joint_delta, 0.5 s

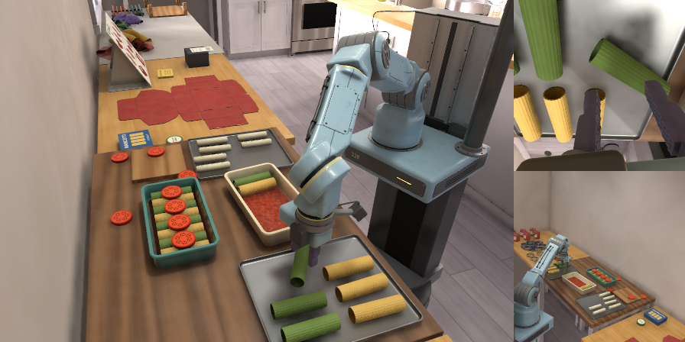R joints -14 59 19 57 -40 78 13, 681 258 70, -1 0 -100, -5 -100 0, 40. Torso joints 555. Camera 1093 632 616, -51 -67 -54, -79 61 0

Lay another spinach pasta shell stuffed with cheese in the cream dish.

R581442586662453417257500
